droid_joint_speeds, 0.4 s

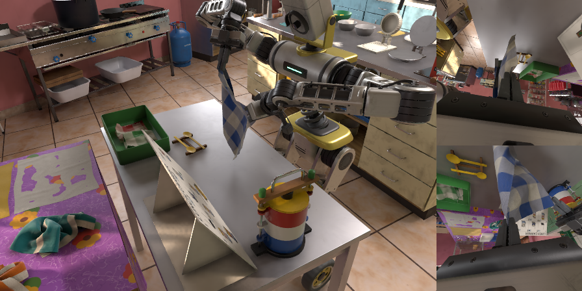R joints 130 54 -83 131 -72 81 -128, 343 -120 358, 48 28 -83, -50 87 0, 2. L joints 120 58 -112 121 138 -49 -48, 353 75 247, -6 -72 -69, 100 -8 0, 2. Torso joints 427. Base. Camera 920 800 757, -43 -71 -56, -84 53 -4

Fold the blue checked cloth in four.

[-0.22, 0.06, -0.05, -0.06, -0.13, -0.23, -0.43, 0.99, 0.34, -0.33, -0.03, -0.38, -0.14, -0.65, 0.21, 1.00, 0.000, 0.000, 0.000, 0.000]
